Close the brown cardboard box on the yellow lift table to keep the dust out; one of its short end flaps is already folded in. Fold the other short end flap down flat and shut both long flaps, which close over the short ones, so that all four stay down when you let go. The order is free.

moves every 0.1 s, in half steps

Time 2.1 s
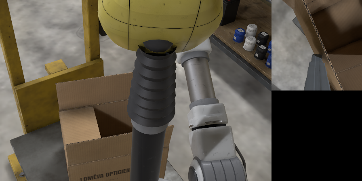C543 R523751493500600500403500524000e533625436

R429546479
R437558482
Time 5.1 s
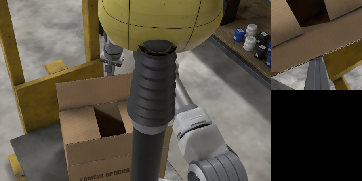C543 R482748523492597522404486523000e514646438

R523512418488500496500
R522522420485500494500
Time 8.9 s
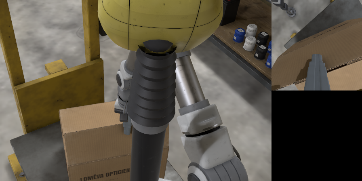C543 R499749457500600500403500525000e515611420

R482544575
R483558566
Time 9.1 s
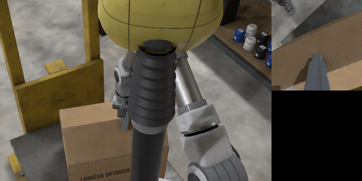C543 R497753464500600499403500524000e514616424

R484568557
R488576545
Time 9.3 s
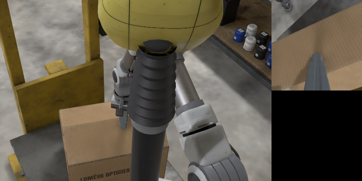C543 R496760470500600499403500524000e513624429

R491576533
R495568518
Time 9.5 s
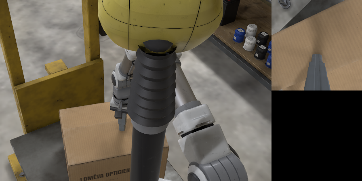C543 R495767474500600499403500524000e512631432

R496554509
R498530503
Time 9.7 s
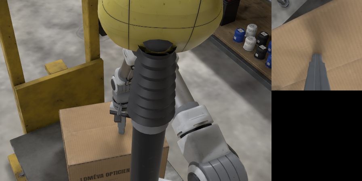C543 R495773475500600500403500524000e511636434

hold
R500504500
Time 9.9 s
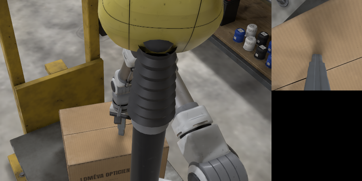C543 R495774475500600500403500524000e511637434

hold
hold
R500466500500500500540
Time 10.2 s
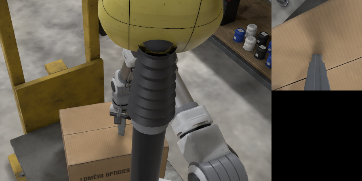C543 R495774475500600500403500524000e511637434

R500426500500500500540
R502386497500500500540
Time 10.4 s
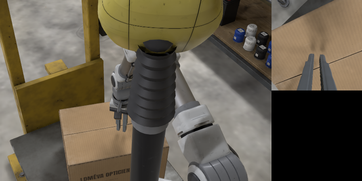C543 R494765475500600500403500524019e512632432

R505380489500500500540
R508380481500500500540
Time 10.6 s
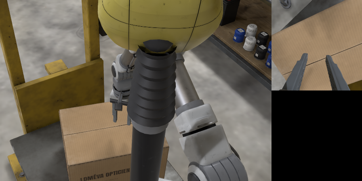C543 R495753474500600500403499524048e514623428

R510394475500500500539
R508432481
